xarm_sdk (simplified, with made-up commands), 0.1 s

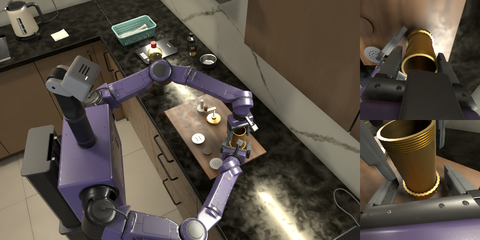R 630 113 36, 43 84 -34, 89 -46 0, 94. L 631 116 93, 0 0 -100, 99 12 0, 70. Base. Camera 288 -726 1193, 7 67 -74, 98 -18 -7
right.set_servo_cartesian([629.6, 113.0, 36.5, -179.8, -69.9, 62.6])
right.set_gripper_position(850)
left.set_servo_cartesian([631.2, 116.3, 92.9, -179.9, 0.0, 96.8])
left.set_gripper_position(636)
base.move(0.0, 0.0, 0.0)

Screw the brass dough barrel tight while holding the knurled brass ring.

right.set_servo_cartesian([630.7, 114.3, 34.1, -180.2, -70.4, 63.2])
right.set_gripper_position(579)
left.set_servo_cartesian([630.6, 115.7, 92.7, -179.9, 0.0, 139.8])
